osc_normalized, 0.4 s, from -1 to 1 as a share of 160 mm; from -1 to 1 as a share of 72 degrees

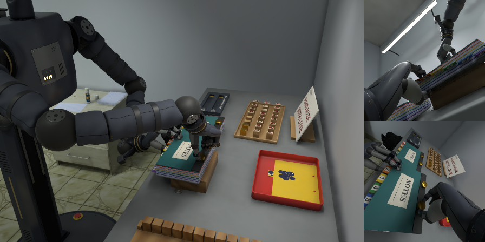R 620 10 890, 0 0 -100, 24 97 0, 10, tips 14 29 124, 16 64 125, 6 44 72, -10 40 64, -21 39 58. L 501 117 848, 98 3 -19, -19 -1 -98, 35, tips 15 -23 124, 23 -72 125, 6 -72 124, -11 -43 56, -22 -42 51. Base. Camera 854 -807 1433, -30 84 -45, 94 33 -2

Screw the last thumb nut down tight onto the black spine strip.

[0.001, -0.003, 0.000, 0.000, 0.003, -0.364, 1.00, -0.003, -0.015, 0.007, -0.008, 0.017, 0.011, 0.001, 0.001, -0.016, 0.000, 0.000, -0.024, 0.003, 0.004, -0.015, 0.000, 0.000, 0.000, 0.000, 0.000, 0.000, 0.59, 0.000, 0.000, 0.000, 0.000, 0.000, 0.000, 0.000, 0.000, 0.000, 0.000, 0.000, 0.000, 0.000, 0.000, 0.000, 0.000, 0.000, 0.000]
